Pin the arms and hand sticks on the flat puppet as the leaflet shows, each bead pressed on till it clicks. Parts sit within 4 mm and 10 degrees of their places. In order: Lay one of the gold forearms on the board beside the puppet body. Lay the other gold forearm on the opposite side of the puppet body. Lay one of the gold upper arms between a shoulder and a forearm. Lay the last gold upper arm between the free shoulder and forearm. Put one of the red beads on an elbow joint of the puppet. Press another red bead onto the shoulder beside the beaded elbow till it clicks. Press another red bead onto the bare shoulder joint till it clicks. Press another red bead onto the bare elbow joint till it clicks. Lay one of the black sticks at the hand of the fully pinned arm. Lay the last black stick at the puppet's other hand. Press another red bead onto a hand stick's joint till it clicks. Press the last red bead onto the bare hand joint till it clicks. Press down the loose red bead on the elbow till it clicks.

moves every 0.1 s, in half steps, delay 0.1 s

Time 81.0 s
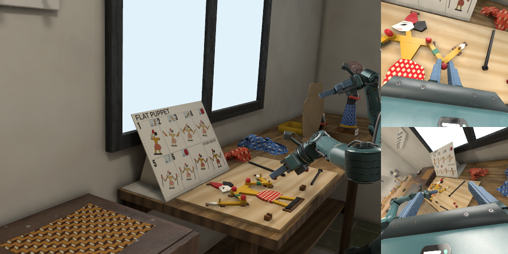C512 R644547668410528466479541589110e726593714 L576613587442569544561500579016e609569487

hold
L500500500
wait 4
L491502505
L482504511
L481506513498500499500
L485508509
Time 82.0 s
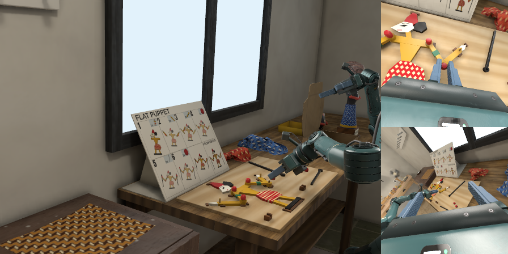C512 R644547668410528466479541589110e726593714 L573613588443569544561500579016e608569489

L492510503
L497510501
L499510502
L502510501
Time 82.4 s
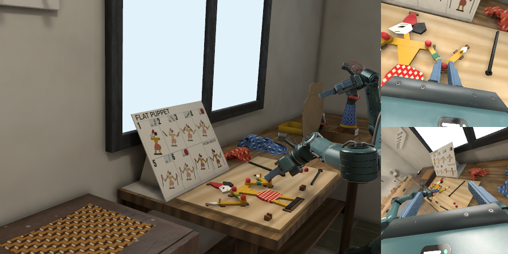C512 R644547668410528466479540589110e726593714 L572615589443569544561500579016e607570490

L500508500
L500502500500500500510e499496502
L500502500500500500509e499492497
hold
